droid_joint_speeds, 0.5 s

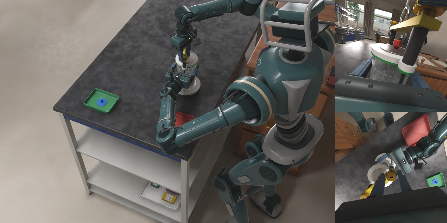R joints 106 -7 -91 63 -75 95 -111, 460 104 255, 0 -1 -100, -3 100 -1, 34. L joints 48 50 -73 100 -1 25 -120, 490 54 148, 34 -94 1, -94 -34 0, 89. Torso joints 397. Base. Camera -423 1081 1415, 47 -46 -76, -72 -69 -3

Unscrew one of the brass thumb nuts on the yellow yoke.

[0.13, -0.01, -0.19, -0.01, 0.21, -0.12, 2.18, 0.69, 0.01, 0.00, 0.00, 0.01, 0.00, 0.00, 0.01, 0.27, -0.003, 0.000, 0.000, 0.000]
